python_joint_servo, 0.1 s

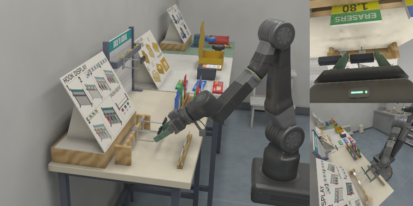R joints -33 20 114 -90 24 111, 541 202 866, 77 1 -64, -1 100 0, 80. Torso joints 251. Base. Camera 243 1537 1508, 22 -91 -35, -97 -24 1
arm.servo_j([-0.575, 0.351, 1.998, -1.566, 0.423, 1.946])
arm.gripper.move(0.080)
torso.move(0.251)
base.move(0.000, 0.000, 0.000)

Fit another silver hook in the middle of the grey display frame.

arm.servo_j([-0.557, 0.375, 1.978, -1.590, 0.411, 1.959])
arm.gripper.move(0.040)
